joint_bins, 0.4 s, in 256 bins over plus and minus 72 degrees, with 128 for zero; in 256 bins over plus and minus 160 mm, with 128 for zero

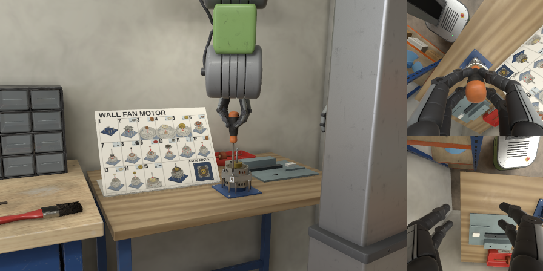R joints 46 -12 77 47 60 -148 -73, 380 -508 208, 0 1 -100, 5 100 1, 90, tips 18 -53 146, 18 53 147, -18 53 147, -18 -53 147. L joints -37 8 67 39 118 151 7, 470 -102 244, 0 0 -100, 85 52 0, 7, tips 19 12 146, 18 -11 146, -18 -10 146, -18 12 146. Torso joints 844. Base. Camera -458 600 423, 83 -52 -19, -53 -85 1

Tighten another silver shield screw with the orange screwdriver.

128 128 128 128 128 128 128 184 128 128 128 128 128 128 128 128 128 128 128 128 128 128 127 129 128 128 213 0 128 128 128 128 128 128 128 128 128 128 128 128 128 128 128 128
